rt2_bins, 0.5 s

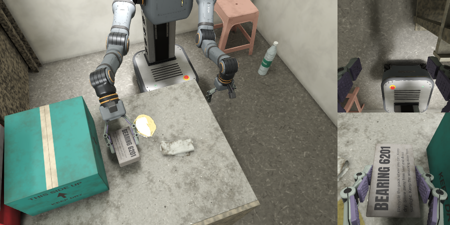R 825 -409 840, 83 5 -56, 6 -100 0, 70. L 597 96 593, 0 0 -100, 0 -100 0, 106. Camera 1212 -388 1590, -52 18 -84, 32 95 1

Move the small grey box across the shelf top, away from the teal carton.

0 107 170 129 128 127 146 99 128 128 128 128 128 128 0
